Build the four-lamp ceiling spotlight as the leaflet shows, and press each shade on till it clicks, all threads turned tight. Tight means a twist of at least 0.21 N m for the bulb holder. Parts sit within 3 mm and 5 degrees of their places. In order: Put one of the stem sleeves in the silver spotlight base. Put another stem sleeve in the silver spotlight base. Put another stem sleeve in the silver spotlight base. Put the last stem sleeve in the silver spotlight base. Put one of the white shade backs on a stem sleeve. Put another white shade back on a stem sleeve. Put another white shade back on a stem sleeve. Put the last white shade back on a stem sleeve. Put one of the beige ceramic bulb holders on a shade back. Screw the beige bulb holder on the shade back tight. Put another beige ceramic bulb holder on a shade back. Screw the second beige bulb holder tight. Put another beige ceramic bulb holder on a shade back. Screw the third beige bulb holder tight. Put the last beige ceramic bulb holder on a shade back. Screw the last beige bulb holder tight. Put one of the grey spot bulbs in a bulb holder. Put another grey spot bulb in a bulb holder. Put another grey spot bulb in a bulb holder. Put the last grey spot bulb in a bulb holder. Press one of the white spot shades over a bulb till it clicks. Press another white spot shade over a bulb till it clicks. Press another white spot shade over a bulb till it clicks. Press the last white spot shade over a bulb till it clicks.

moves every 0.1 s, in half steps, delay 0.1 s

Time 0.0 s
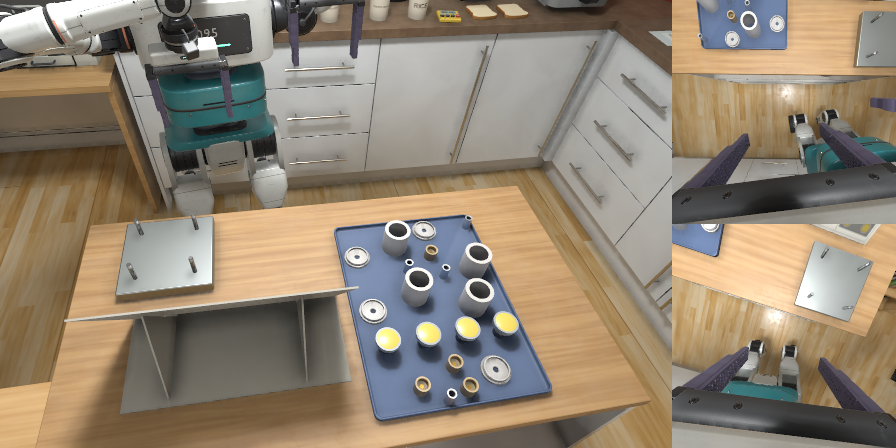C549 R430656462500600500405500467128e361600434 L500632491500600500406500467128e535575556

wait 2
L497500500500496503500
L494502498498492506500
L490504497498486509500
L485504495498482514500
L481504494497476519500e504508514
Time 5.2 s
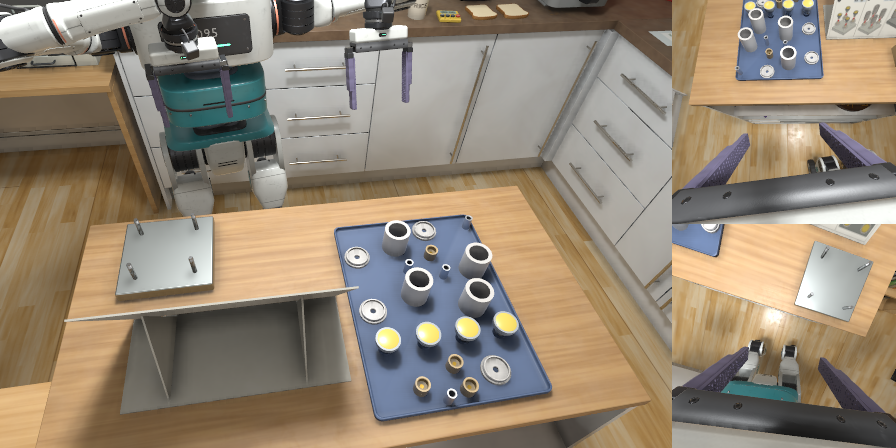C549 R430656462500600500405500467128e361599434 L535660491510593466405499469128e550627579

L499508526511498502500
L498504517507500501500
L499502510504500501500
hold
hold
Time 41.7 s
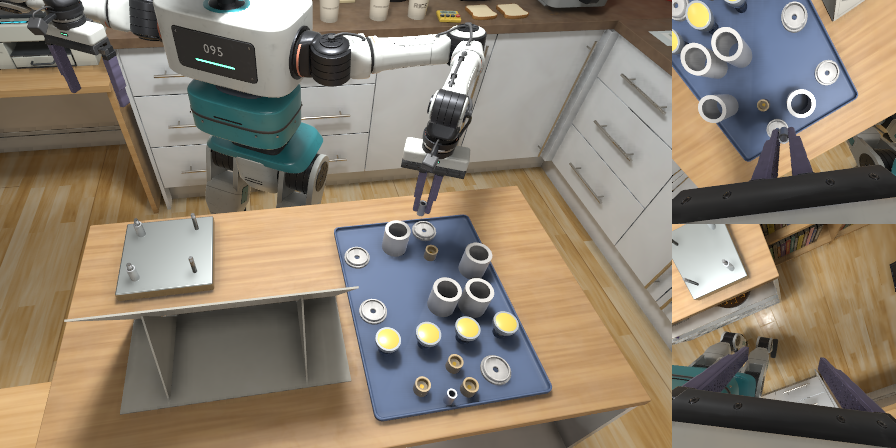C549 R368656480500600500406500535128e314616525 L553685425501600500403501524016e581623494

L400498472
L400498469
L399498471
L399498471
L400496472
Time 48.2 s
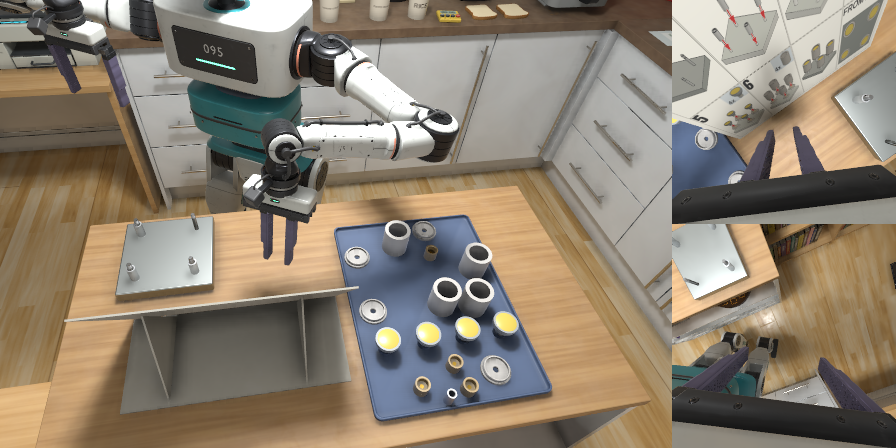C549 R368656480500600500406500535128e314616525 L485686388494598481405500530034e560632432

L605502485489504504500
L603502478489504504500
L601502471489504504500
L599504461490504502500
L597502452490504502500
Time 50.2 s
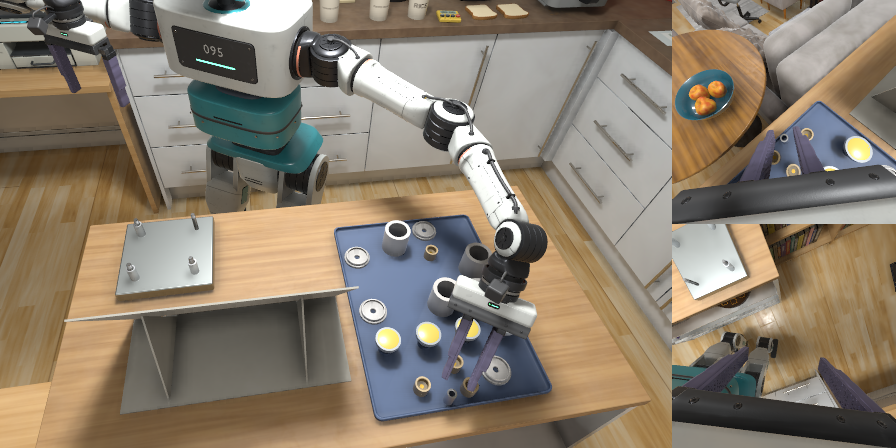C549 R368656480500600500406500535128e314616525 L563690327476583450410499543034e562633434

L500500500498500499500
hold
hold
hold
hold
L498530499
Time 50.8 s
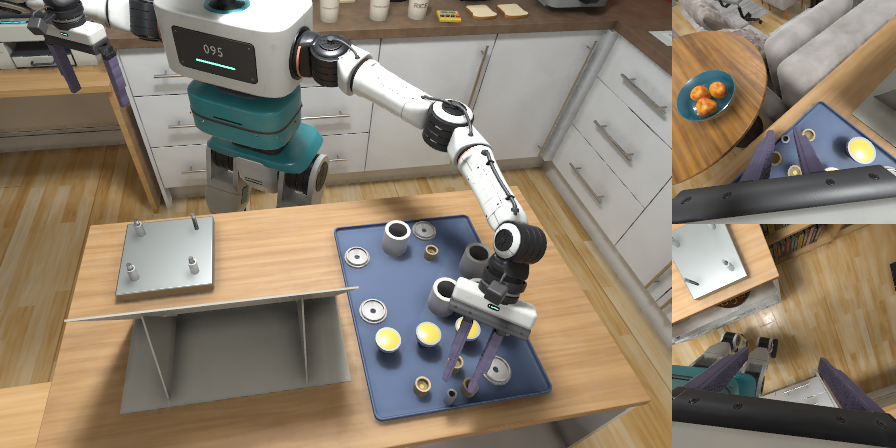C549 R368656480500600500406500535128e314616525 L563690327476583449410500543034e562633434

L498560496
L498570496
L500560497
L502534501
hold
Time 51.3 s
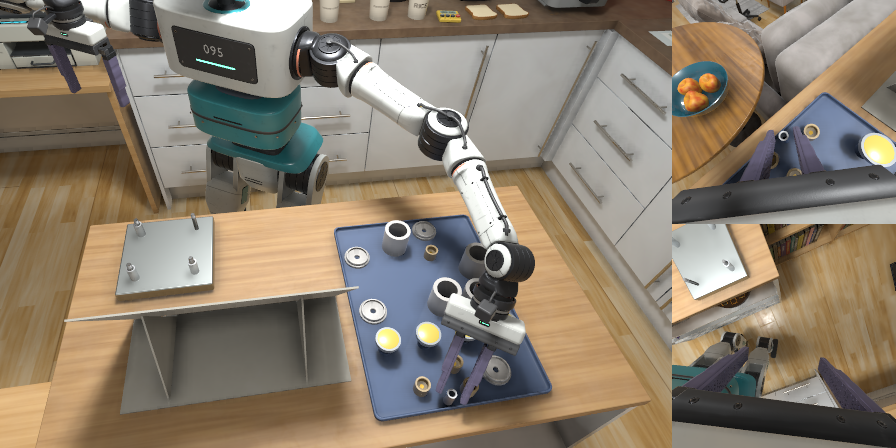C549 R368656480500600500406500535128e314616525 L563704326476583449410500543034e560638433

L500500500
L500500500500500500475
hold
hold
hold
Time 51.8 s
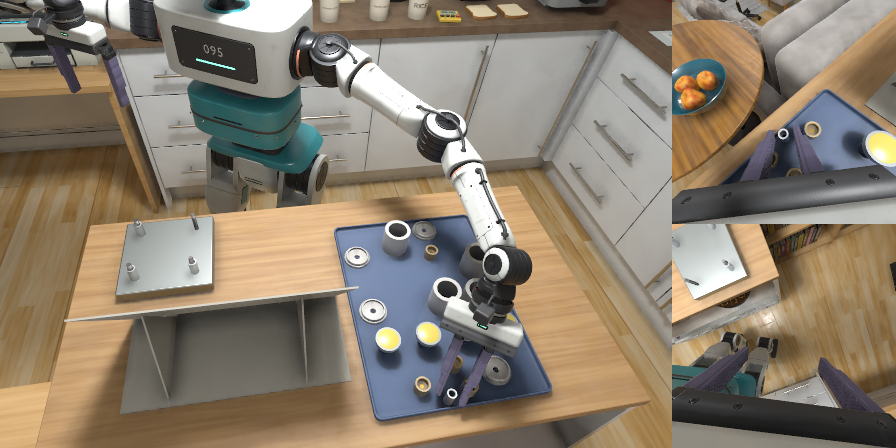C549 R368656480500600500406500535128e314616525 L563705326476583449410500543028e560638433

hold
hold
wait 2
L498482499
L498460499
L499434502
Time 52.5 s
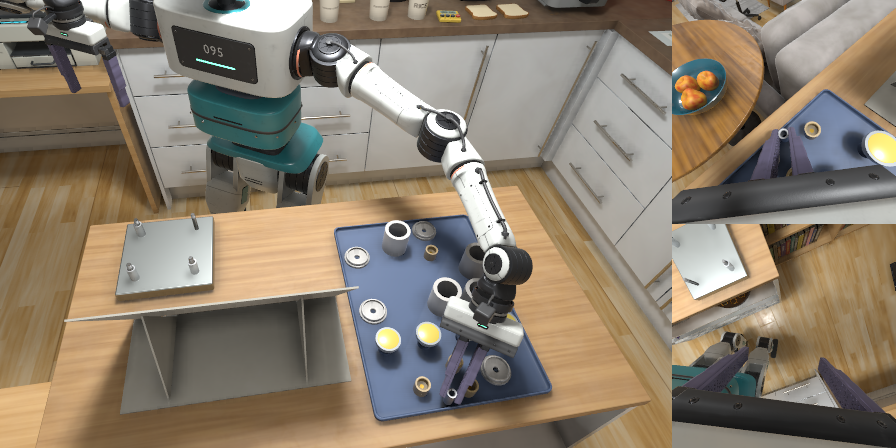C549 R368656480500600500406500535128e314616525 L563702326476583449410500543017e561637433

L499416504
L492406512
L482406524
L469420542
L456440560499498502500
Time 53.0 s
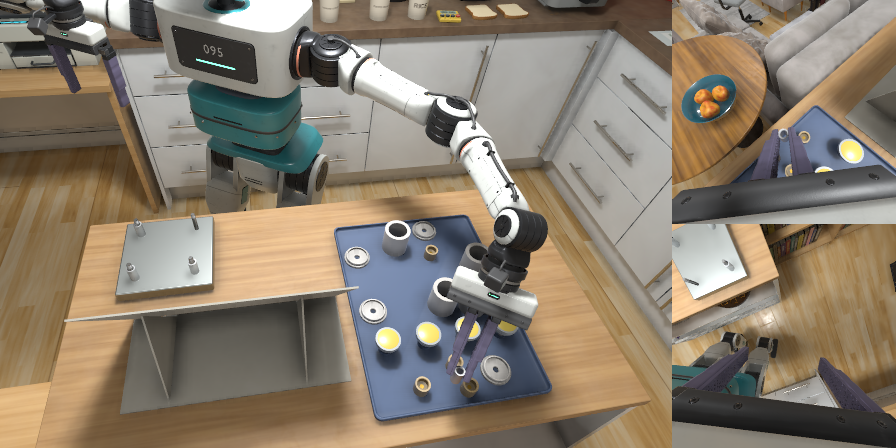C549 R368656480500600500406500535128e314616525 L560679330477583449409501543017e567630440

L441466571
L430488575
L422498572503500503500
L418498567
L414498563502500501500
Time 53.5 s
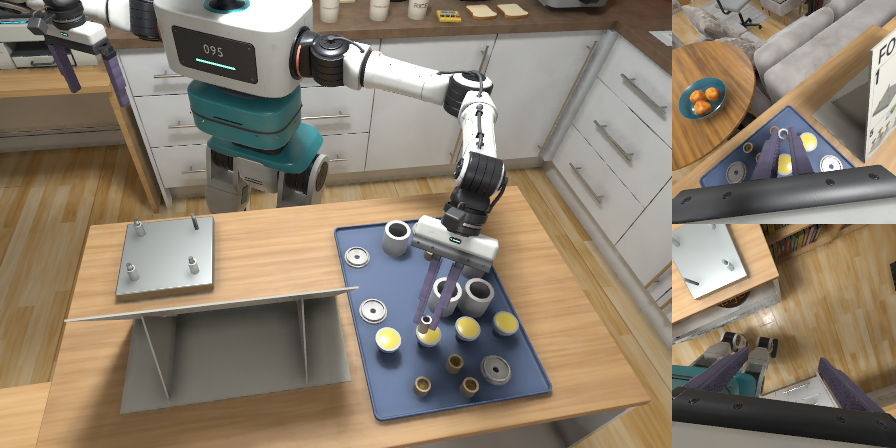C549 R368656480500600500406500535128e314616525 L543672349478582448409501541017e576627458

L411498561502500501500
L411498558
L412498556502498501500
L410496555
L409496554
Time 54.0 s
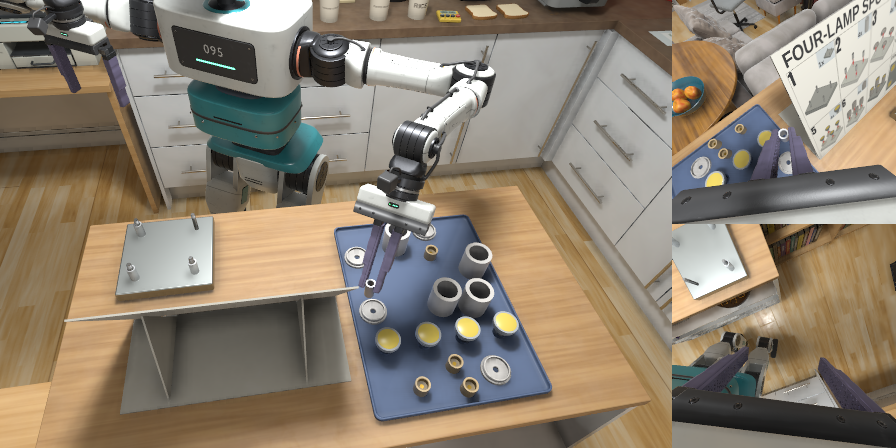C549 R368656480500600500406500535128e314616525 L519671365479582447408501539017e577626461

L409496554502500501500
L409496554
L409496554502498501500
L409496554
Re500502500 L409496554e465500433
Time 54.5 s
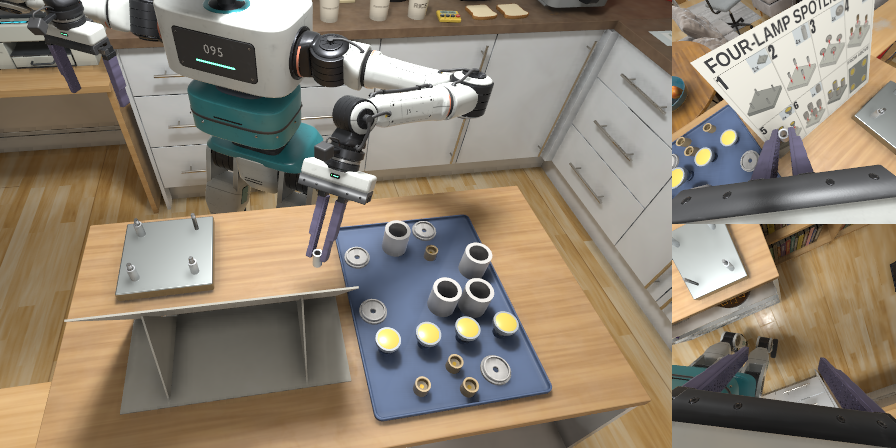C549 R368656480500600500406500535128e314616525 L495669381479582447407500538017e573629450

L412494553500498500500
L412492553
L409498554
L410496552502498501500
L410496555
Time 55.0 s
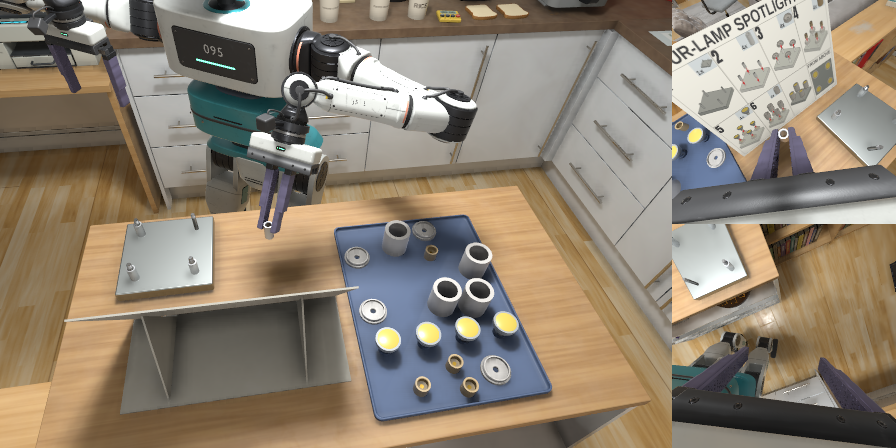C549 R368656480500600500406500535128e314616525 L470668395480582447407500536017e555628427

L410494555e388482422
L409496554e377480431
L409496554500498500500e372468443
L409502554e374442463
L412512553e377438481
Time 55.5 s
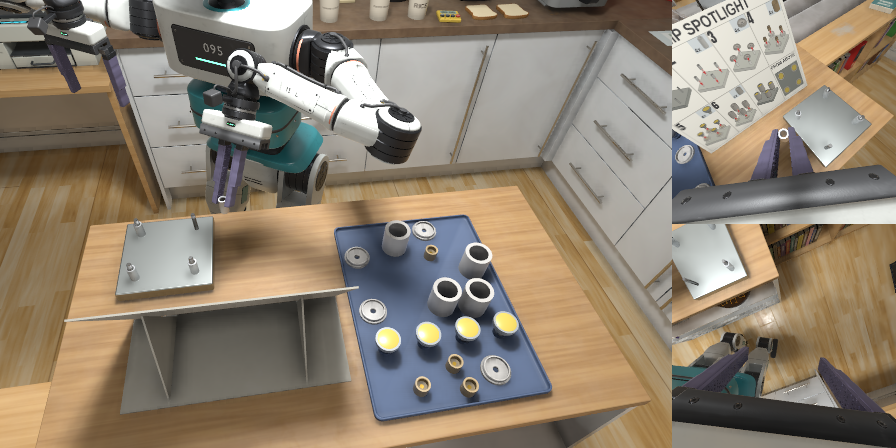C549 R368656480500600500406500535128e314616525 L446667410481582446406501534017e521619410

L416526552502500501500e385448493
L434546540e403484499
L454558529e430516498
L474556518e460528497
L488542508
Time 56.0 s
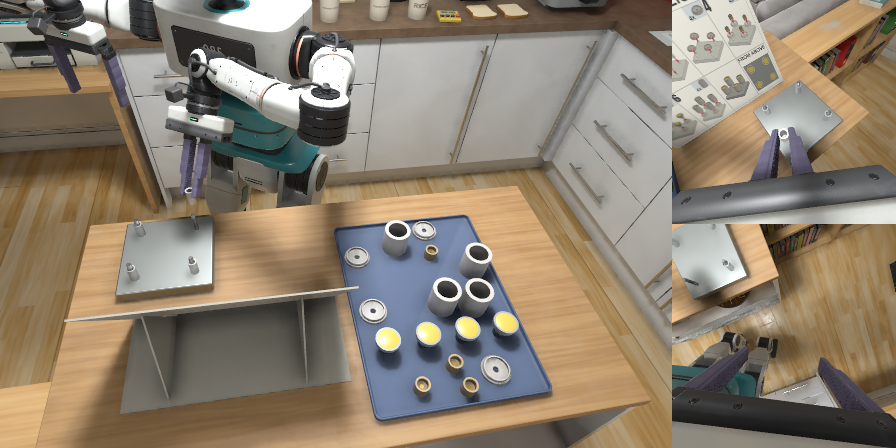C549 R368656480500600500406500535128e314616525 L428678421481582446406501534017e497616409

L497522503
hold
hold
hold
hold
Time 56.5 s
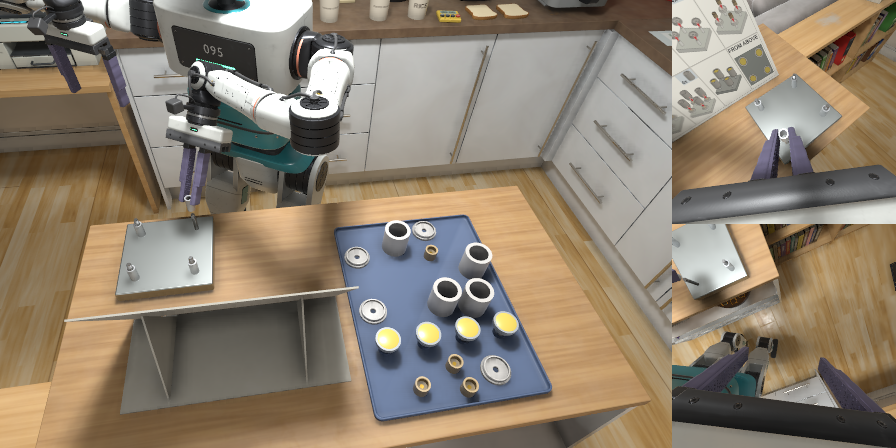C549 R368656480500600500406500535128e314616525 L428682422481583447406500534017e497618409

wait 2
L498510499
L498518499
L498520499
L500518500
L500518500
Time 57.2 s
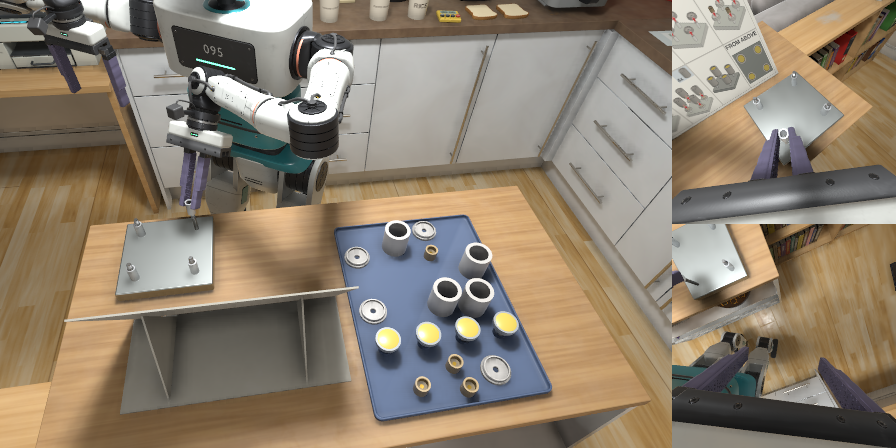C549 R368656480500600500406500535128e314616525 L427686422481582447406500534017e496620409

L500520500
L500532500
L500542500
L500544500
L500538500e490514502
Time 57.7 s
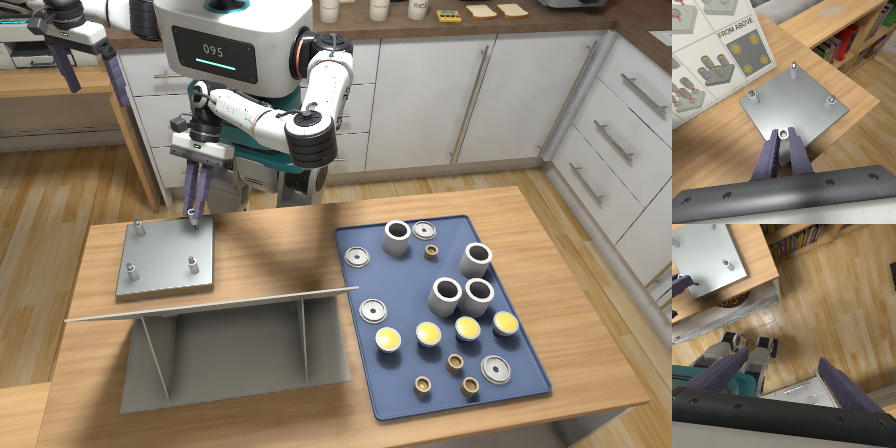C549 R368656480500600500406500535128e314616525 L427695422481582447406500534017e495626408

L500526500e493506502
L500514500e500508500
L500506500
L500502500
hold
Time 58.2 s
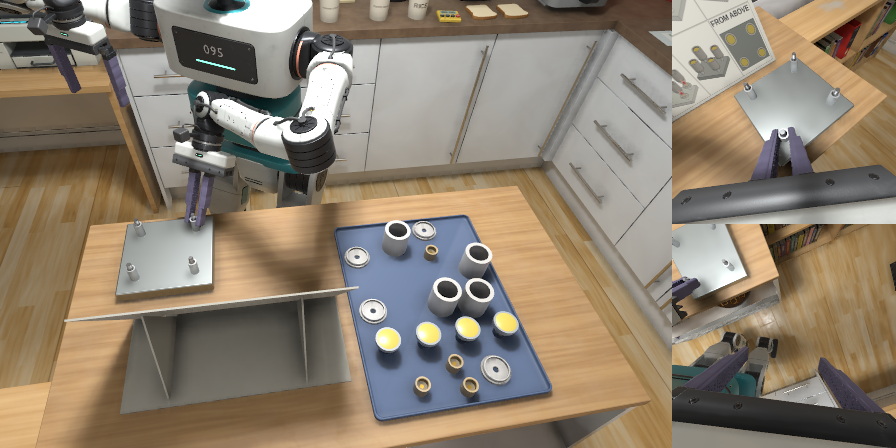C549 R368656480500600500406500535128e314616525 L427699422481582447406500534017e495627408

hold
L500502500500498500517
hold
hold
hold
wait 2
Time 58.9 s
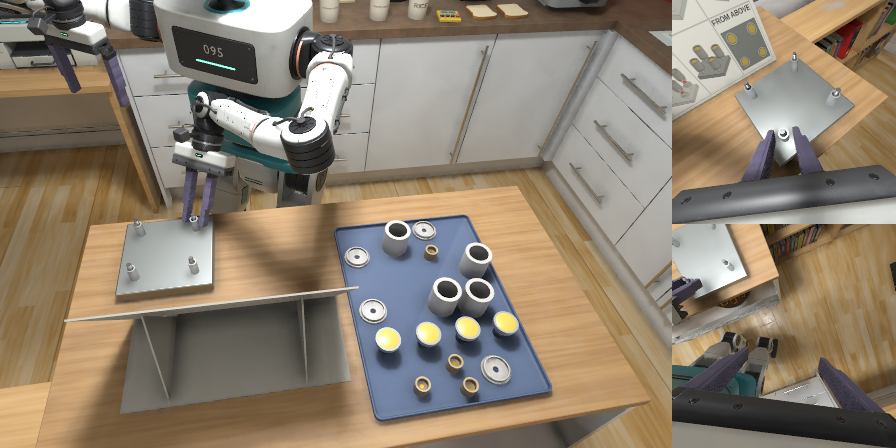C549 R368656480500600500406500535128e314616525 L427699422481582447406500533034e494628408

L500488500
L500470500
L505448497
L513426490
L534424479504498498540e558448503
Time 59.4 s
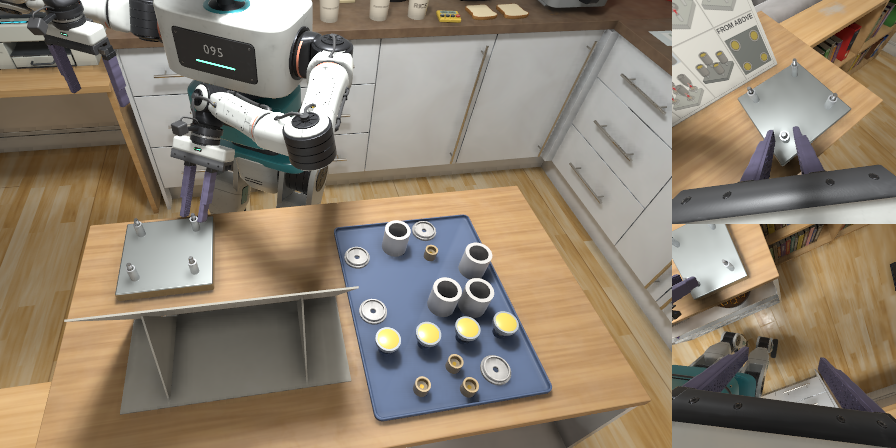C549 R368656480500600500406500535128e314616525 L428691421481582447406500533034e498622408

L562442461508496497540
L583468450511494496540
L591492446511492496536
L594504446511490496500
L595508448512490495500
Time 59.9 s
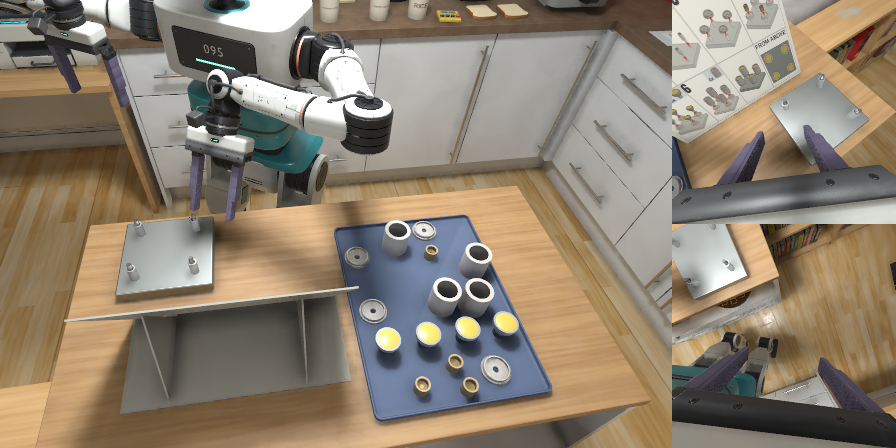C549 R368656480500600500406500535128e314616525 L447681409486587453404500529075e529619413

L600508454512492495500e613510553
L604508465513492498500e608510564
L608508479513490498500
L610508492512490495500
L610508505511492496500
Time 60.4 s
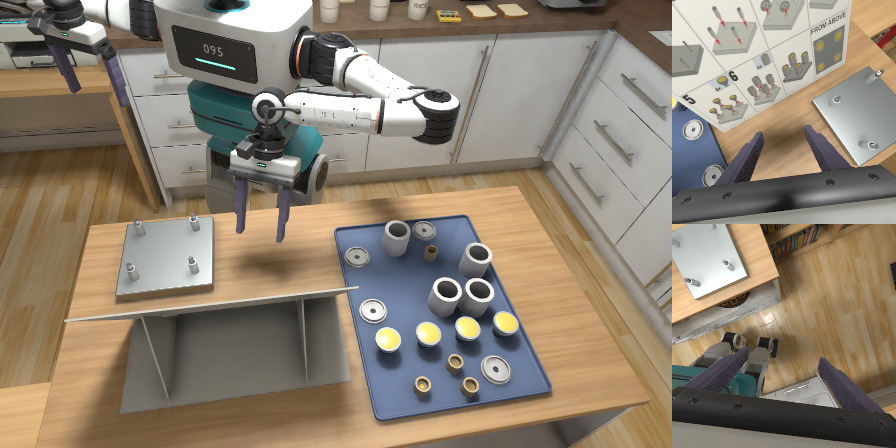C549 R368656480500600500406500535128e314616525 L475683400492593463402499521075e558623430

L609508515511492496500
L609508523514490496500
L606508530514490496500
L605508538513492498500
L604508542513492498500
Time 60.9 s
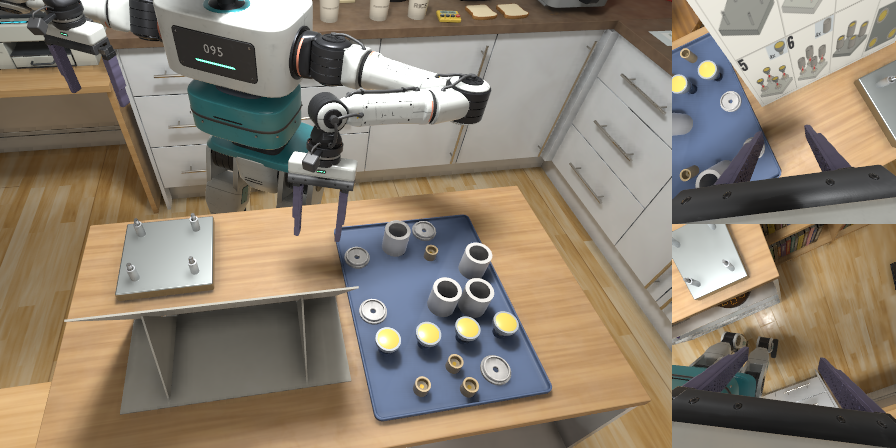C549 R368656480500600500406500535128e314616525 L505685405496596474401499513075e576629458

L602508543513490498500e526528604
L601508545514490496500
L601508545514492496500
L602508543513492498500
L602508543514492499500
